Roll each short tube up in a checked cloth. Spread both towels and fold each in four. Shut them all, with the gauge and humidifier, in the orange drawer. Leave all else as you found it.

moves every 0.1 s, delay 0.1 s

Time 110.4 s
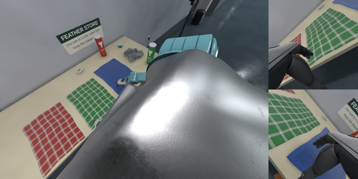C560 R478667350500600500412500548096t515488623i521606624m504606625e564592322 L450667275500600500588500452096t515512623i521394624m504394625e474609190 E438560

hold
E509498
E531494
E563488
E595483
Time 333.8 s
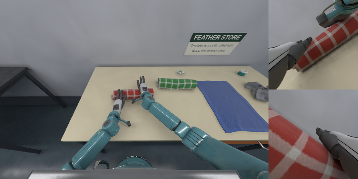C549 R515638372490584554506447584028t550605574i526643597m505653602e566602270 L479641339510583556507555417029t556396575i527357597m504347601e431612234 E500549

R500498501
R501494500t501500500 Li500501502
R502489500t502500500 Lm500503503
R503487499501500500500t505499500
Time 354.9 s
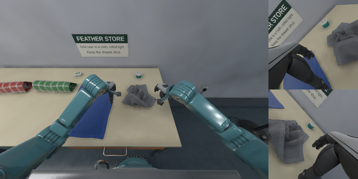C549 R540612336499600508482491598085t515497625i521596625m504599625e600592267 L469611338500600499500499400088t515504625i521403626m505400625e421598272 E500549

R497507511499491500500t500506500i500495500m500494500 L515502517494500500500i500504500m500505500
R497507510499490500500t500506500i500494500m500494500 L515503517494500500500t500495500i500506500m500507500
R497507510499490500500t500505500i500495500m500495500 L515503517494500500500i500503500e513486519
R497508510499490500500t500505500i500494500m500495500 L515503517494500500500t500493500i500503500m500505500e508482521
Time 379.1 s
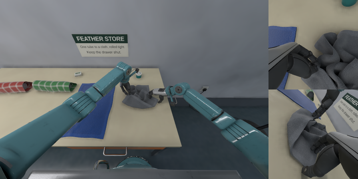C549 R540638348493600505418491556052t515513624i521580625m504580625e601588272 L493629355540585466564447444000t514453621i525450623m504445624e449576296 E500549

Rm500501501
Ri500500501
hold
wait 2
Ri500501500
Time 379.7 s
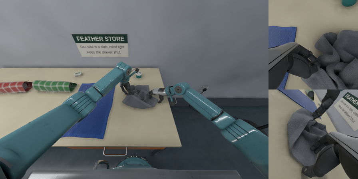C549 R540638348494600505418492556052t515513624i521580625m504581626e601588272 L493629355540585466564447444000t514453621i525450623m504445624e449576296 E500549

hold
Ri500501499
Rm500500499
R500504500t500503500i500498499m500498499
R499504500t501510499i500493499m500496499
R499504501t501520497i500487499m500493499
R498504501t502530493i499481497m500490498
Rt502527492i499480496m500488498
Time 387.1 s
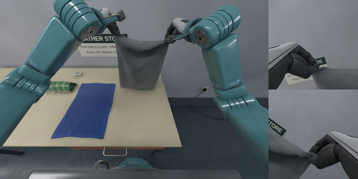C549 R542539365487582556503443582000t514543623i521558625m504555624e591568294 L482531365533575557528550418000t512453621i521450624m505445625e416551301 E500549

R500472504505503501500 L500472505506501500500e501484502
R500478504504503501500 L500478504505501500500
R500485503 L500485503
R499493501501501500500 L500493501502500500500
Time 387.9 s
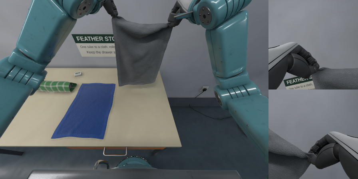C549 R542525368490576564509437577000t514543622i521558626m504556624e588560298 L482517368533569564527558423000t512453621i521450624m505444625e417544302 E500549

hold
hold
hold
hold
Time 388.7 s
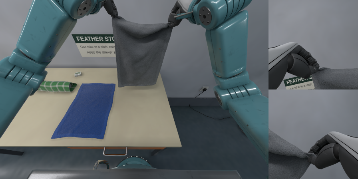C549 R542525368490576564509437577000t514543622i521558626m504556624e588560298 L482517368533569564527558423000t512453621i521450624m505444625e417544302 E500549

hold
hold
hold
hold
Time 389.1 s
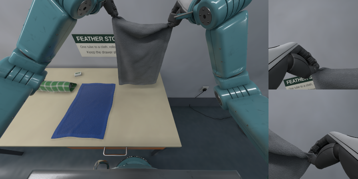C549 R542525368490576564509437577000t514543622i521558626m504556624e588560298 L482517368533569564527558423000t512453621i521450624m505444625e417544302 E500549

hold
hold
hold
hold
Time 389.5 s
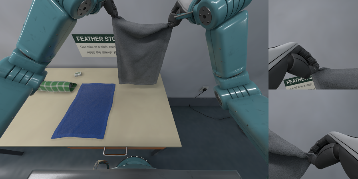C549 R542525368490576564509437577000t514543622i521558626m504556624e588560298 L482517368533569564527558423000t512453621i521450624m505444625e417544302 E500549

hold
hold
hold
hold
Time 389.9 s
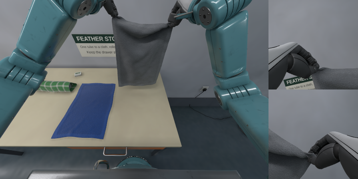C549 R542525368490576564509437577000t514543622i521558626m504556624e588560298 L482517368533569564527558423000t512453621i521450624m505444625e417544302 E500549

hold
hold
hold
hold
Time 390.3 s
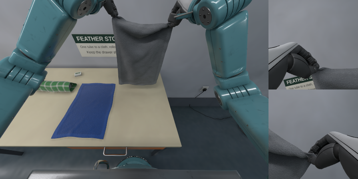C549 R542525368490576564509437577000t514543622i521558626m504556624e588560298 L482517368533569564527558423000t512453621i521450624m505444625e417544302 E500549

hold
hold
hold
hold
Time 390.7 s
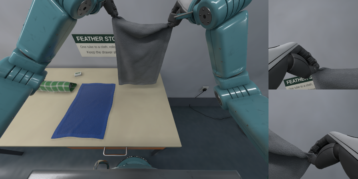C549 R542525368490576564509437577000t514543622i521558626m504556624e588560298 L482517368533569564527558423000t512453621i521450624m505444625e417544302 E500549

hold
hold
hold
hold
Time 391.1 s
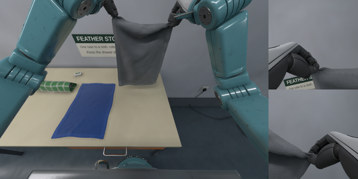C549 R542525368490576564509437577000t514543622i521558626m504556624e588560298 L482517368533569564527558423000t512453621i521450624m505444625e417544302 E500549

hold
hold
hold
hold
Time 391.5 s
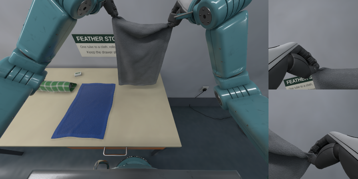C549 R542525368490576564509437577000t514543622i521558626m504556624e588560298 L482517368533569564527558423000t512453621i521450624m505444625e417544302 E500549

hold
hold
hold
hold
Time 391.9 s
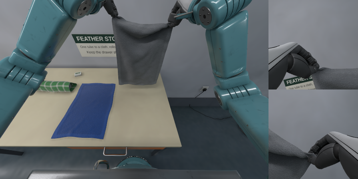C549 R542525368490576564509437577000t514543622i521558626m504556624e588560298 L482517368533569564527558423000t512453621i521450624m505444625e417544302 E500549

hold
hold
hold
hold
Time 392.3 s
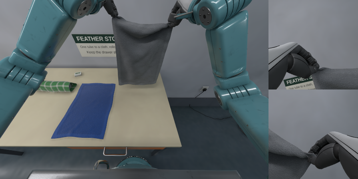C549 R542525368490576564509437577000t514543622i521558626m504556624e588560298 L482517368533569564527558423000t512453621i521450624m505444625e417544302 E500549

hold
hold
hold
hold
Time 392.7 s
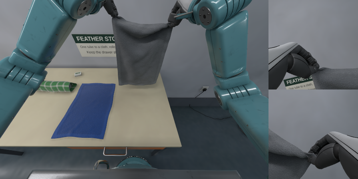C549 R542525368490576564509437577000t514543622i521558626m504556624e588560298 L482517368533569564527558423000t512453621i521450624m505444625e417544302 E500549

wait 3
R501502506 L500500506
R502503513 L501501512
R503505519 L502502518
R503506522 L502503522
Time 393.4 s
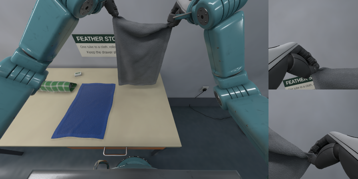C549 R543526371490577564509437577000t514543622i521558626m504556624e588560298 L483517372533569564527558423000t512453621i521450624m505444625e418544303 E500549

R503507523501500501500 L501503522
R503506522 L501503521
R503506520 L501503520
R503506519 L502504519
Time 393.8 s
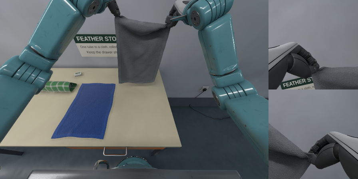C549 R544529381489576564509437577000t514543622i521558626m504556624e587561299 L483519381533570564527558423000t512453621i521450624m505444625e421544303 E500549

R503506518501500500500 L501504518
R502506517 L500504517500499500500
R502506516 L501504516
R502505516 L501504515
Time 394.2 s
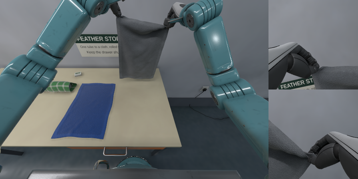C549 R545532389489576564509436577000t514543622i521558626m504556624e585561299 L484520389532570564527558423000t512453621i521450624m505444625e424543304 E500549

R502505515 L501505515e504497501
R501506514 L501505514
R501506512 L500506512
R502506510 L500506510
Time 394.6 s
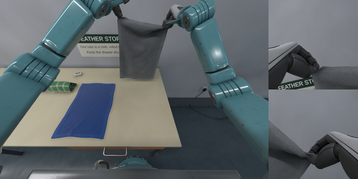C549 R546534395489576564509436577000t514543622i521558626m504556624e583560300 L484522395532570564527558423000t512453621i521450624m505444625e427542305 E500549

R502507507 L500507507
R501508503 L500507503
R500509499 L500508499500501500500
R500510495 L500509496499501500500
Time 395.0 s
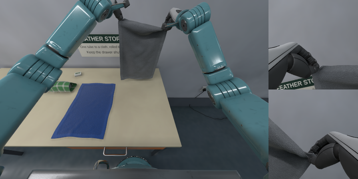C549 R546537397489576564509436576000t514543622i521558626m504556624e582561300 L484525397532570564527558423000t512453621i521450624m505444625e428544305 E500549

R501511492 L500511493
R501512490 L500512490499500500500
R500513488 L499513488
R500514487e510511492 L500513487499501500500
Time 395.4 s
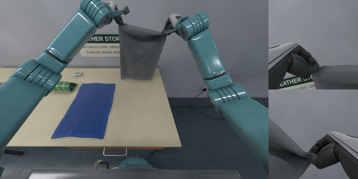C549 R546542394489576565509436576000t514543622i521558626m504556624e584565298 L484530394533570563527557422000t512453621i521450624m505444625e426547304 E500549

R500514487499500500500 L500515487498502500500
R500514487 L500515487497502501500
R500515486498500499500 L499516486496502501500
R500515485497499499500 L500516485496504501500e488506495
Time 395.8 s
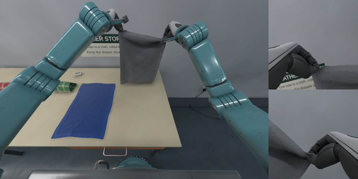C549 R546548388489576564509437577000t514543623i521558626m504556624e588570294 L484537388534573560525555420000t512453621i521450624m505444625e422552303 E500549

R500516484496499499500 L500517483496504501500e487506495
R500517483496500499500 L499517482495504501500
R500518482496500499500 L500519481495504501500
R499517481497500499500 L500519480495505501500
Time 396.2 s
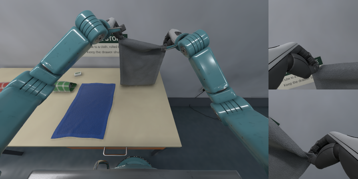C549 R546555381490580560508441580000t514543623i521558625m504556624e591574290 L484544381536577553520550415000t512453621i521450624m505444625e417555300 E500549

R500518480497499499500 L500520478495505501500
R500519479496499499500 L499520477496504501500
R500519478496500500500 L500521476495504501500
R500519477497500500500 L500521476495504501500
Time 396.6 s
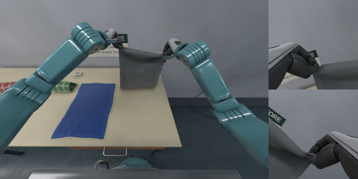C549 R546563372491582556506445583000t514543623i521558625m504555624e594579286 L484553371538580546514544411000t512453621i521450624m505444625e412560297 E500549

R500520477497500499500 L499522475495504502500
R500520477496500499500 L500523474495504502500e487507490
R500520476496499499500 L500522474495504501500
R500521476496499499500 L500522474495504501500
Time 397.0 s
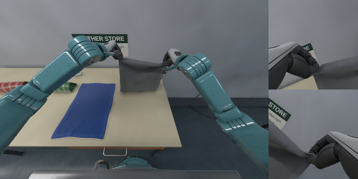C549 R546572362491585552506448585000t514543623i521558625m504555624e597584279 L484562360539584538508538408000t512453621i521450624m505444625e407564293 E500549

R499521476496500499500 L500523474495505501500
R499520476496500499500e509507484 L500523475495505501500
R500520476497500499500e510506484 L500523474495504501500
R501520477497500499500e508507483 L500523474495504501500
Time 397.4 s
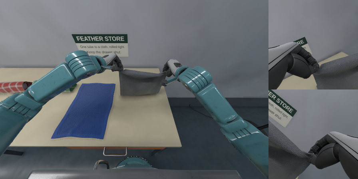C549 R546581351492588548504453588000t514543623i521558625m504555624e600588272 L484572348540587530501532405000t512453621i521450624m505444625e402568288 E500549

R500521477496499499500e506507483 L500523475495504501500
R499520478496499499500e506506483 L500522476496504501500
R499520478496500499500e506506483 L500522476496504501500
R500520479496500499500e505506484 L500522476495505501500
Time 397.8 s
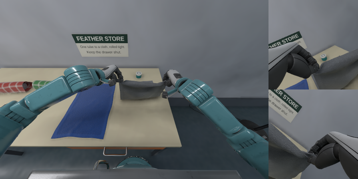C549 R546590341493590543503457590000t514542623i521558625m504555624e604591265 L484582337540589522495526404000t512453621i521450624m505444625e398572282 E500549

R500520479496500499500e505505484 L499522477495505501500
R500520479496500499500 L500522477496505501500
R500520479496500499500 L500522476497504501500
R500521479496500499500 L500523475496504501500
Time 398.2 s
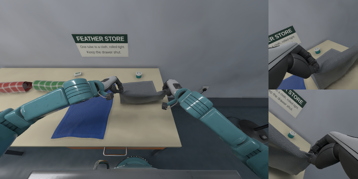C549 R546598332494592538503462592000t514542623i521558625m504555624e606593257 L484592327540591514488520403000t511453621i521450624m505444625e395575277 E500549

R500521479496500499500 L500523475496505501500
R500521479496500498500 L500524476496505502500
R499521478496500498500 L500524476496505501500
R500521479496500499500 L500523476496505501500e492503487
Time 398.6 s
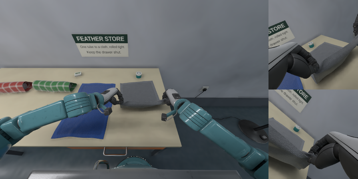C549 R546607323496594533502467594000t514542623i521558625m504555624e607595250 L484602316539592506482514403000t511453621i521450624m505444625e392578270 E500549

R500520479496500499500 L500523476497505501500e493502487
R500520480496499499500 L500523477497504501500e494503487
R499519481496499499500 L500522478496504501500e495504487
R499519482496500499500 L500521479496505501500e496504488
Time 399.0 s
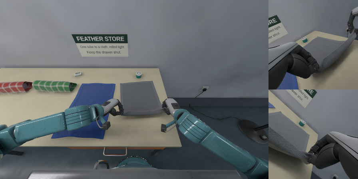C549 R546616314497596528501472596000t514542623i521558625m504555624e609596242 L484612306538592500475510404000t511453621i521450624m505444625e389580265 E500549

R500518483496500499500 L500520480496505501500e496503489
R500517484496500498500 L500520481497505501500e496503491
R500515486496500498500 L500518483497504501500
R499515487496500499500 L500517485498503500500
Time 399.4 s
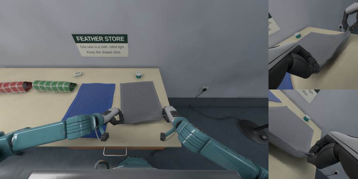C549 R546623306499597523500477597000t514542623i521558625m504555624e610596237 L484620297537593492468505405000t511453621i521450624m505444625e387581260 E500549

R500514488497500500500 L500516486499502499500
R500513489498500500500 L499516486
R500512489498500500500 L500515487500501499500
R500512490498500500500 L500515487500501499500
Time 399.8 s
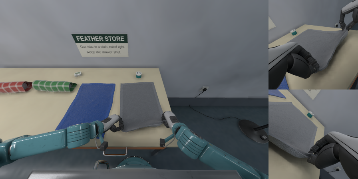C549 R546629301500598519500481598000t514542623i521558625m504555624e610596233 L484627291537592490466503406000t511453621i521450624m505444625e386583255 E500549

R500511491498500500500e503497495 L500514488500501499500
R500510491498500500500 L500513489500501499500
R500509493498500500500 L499511491500501499500
R500508494498500500500 L499510493
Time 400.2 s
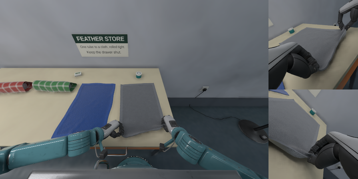C549 R546634297500599516500484599000t514542623i521557625m504555624e611596230 L484633286538592490465504406000t511453621i521450624m505444625e386585250 E500549

R500505496 L500507495
R500504497499500500500 L500504496500500499500
L500502498
hold
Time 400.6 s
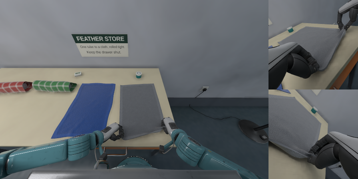C549 R546636296500599514500486599000t514542623i521557625m504555624e611596229 L484636284539591490465505407000t511453621i521450624m505444625e385585247 E500549

hold
R500500499t505527487 L499500499
R500500497t504519491i499484493m500495497 L497500498t506485493i499510495m500508496
R500500496t502501499i499497498m500503500 L496500497t504503500i500497499m499499498
R501499496t501494501i499500500m500503501 L495500497t504510503i500493502m499499500
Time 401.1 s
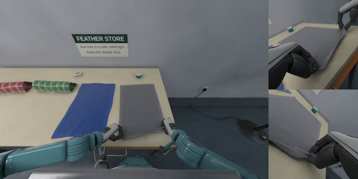C549 R546636295500599514500486599000t515542623i522558625m504556624e611596228 L483636283539591490465505407000t511453621i521450624m505444625e385585247 E500549

R501499495t501487502i499507500m500509501 L495500497t504518504i500487502m500493500
R500500494t501491501i499503500m500504500 L495500497t505515504i500491502m500497500
R499500494t501489500i500508500m500507500 L496499497t502514501i500489500m500493499
R500500494t500497500i500502500m500501500 L497499497t500502500i500498500m500499500
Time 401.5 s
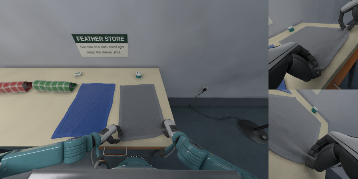C549 R546636293500599514500486599017t515531624i521562625m504563625e611595227 L481636282540591490465505407015t516469625i521438626m504438625e383583245 E500549

R500500494t500495500i500506500m500506500 L497498498t499504500i500495500m500495500
R500499494t500499500i500502500m500503500 L497498499t500501500i500499500m500498501
R500498495t500493500i500507500m500508500 L498497499t500507500i500493500m500492500
R500498496t500489500i500511500m500511500 L499496500t500501500i500499500m500499500
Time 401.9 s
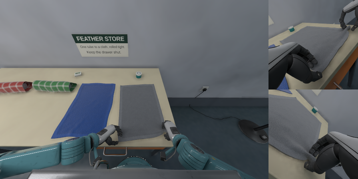C549 R546636290500599514500486599027t515526624i521568625m504568625e612594225 L480635281539591490465505407024t515473625i521433626m504433626e382582244 E500549

R500496497t500488500i500512500m500511500 L500494500t500506500i500495500m500495500
R500495498 L500492500t500509500i500491500m500491500
R500496499i500503500 L500489500t500511500i500489500m500489500
Rt500499500 L500488501i500493500
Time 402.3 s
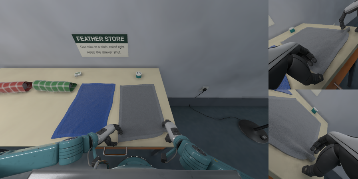C549 R546634289500599514500486599051t515514624i521580625m504580625e612594224 L480632281539591490465505407041t515481625i521425626m504425626e381581245 E500549

L499492501
L500497500
hold
hold
R500500502496500500500 L500500501499500501500
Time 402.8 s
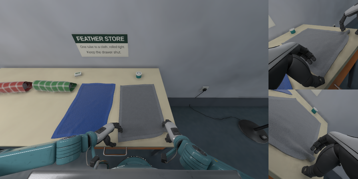C549 R546634289500599514500486599052t515513624i521580625m504580625e612594224 L480629281539591490465505407051t515487625i521420626m504420625e381580245 E500549

R500500504492500500500 L500499503
R500498507488500500500 L500497507499500502500
R500495508486500500500 L500495511498499503500
R500492510488500500500 L500494515498498504500e506501518
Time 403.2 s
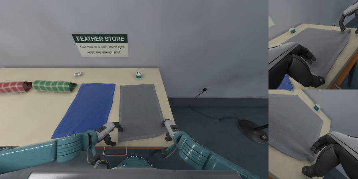C549 R546634290500600504500496600052t515513624i521580625m504580625e611596229 L479629283538592489465503406051t515487625i521420626m504420625e381580247 E500549

R499490512491500500500 L500493519499497505500e508502520
R499488516494500500500 L500491526500495506500e512504522
R499487521 L500490532500493507500e515505525
R499489525 L500491537500493507500
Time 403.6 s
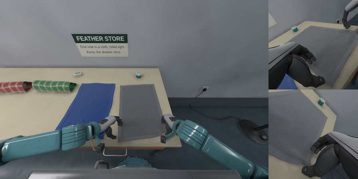C549 R546629295500599490500510599052t515513624i521580625m504580625e607598239 L479625291532594489469499405051t515487625i521420626m504420625e385581255 E500549

R498492528e493500523 L500494539500493507500
R498496530501499500500e493498522 L499497539500494506500
R498499532e492499520 L499499539500495505500
R498500533501499500500e491499520 L499499539500495505500
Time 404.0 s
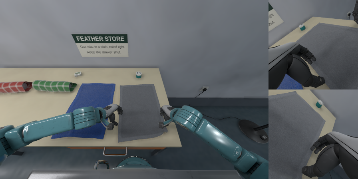C549 R545626306500599489500511599052t515513624i521580625m504580625e604598249 L479623307523597491479496402051t515487625i521420626m504420625e392582266 E500549

R497500535502499500500 L500500540501495504500
R497500537 L500501540501496504500
R497500539501499500500 L500501541500496504500
R497501541501499500500 L499501542500495505500
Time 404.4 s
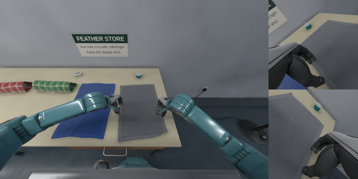C549 R544626321500600491498509600052t515513624i521580625m504580625e599598258 L478623324518598492486495401051t515487625i521420626m504420625e399582275 E500549

R496501543502499500500 L499501542500495505500
R496501545 L500502543501495504500
R496501546501499500500 L500503544501496504500e522493520
R496502549501498500500 L500504544501496504500e524491521
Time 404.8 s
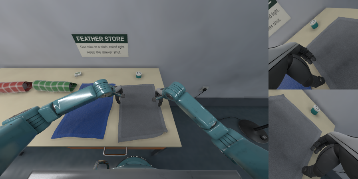C549 R542627340500600492497508600052t515513624i521580625m504580625e592596269 L478624342512599493493494400051t515487625i521420626m504420625e408580283 E500549

R496502551502498500500 L500505545500495504500
R495503554 L500506546500495504500
R495503555502499500500 L500506547501496505500
R496503552 L500506543501496504500
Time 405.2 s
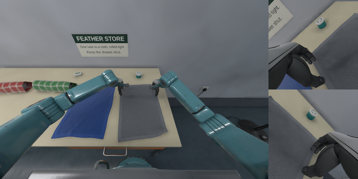C549 R540627361501600493495507600052t515513624i521580625m504580625e583590281 L478626362506600493500493400051t515487625i521420626m504420625e419577292 E500549

R496503546502499500500 L500506538501496503500
R497503535 L499505529501497503500
R498502525 L500504520
R499501513 L500502510501499501500
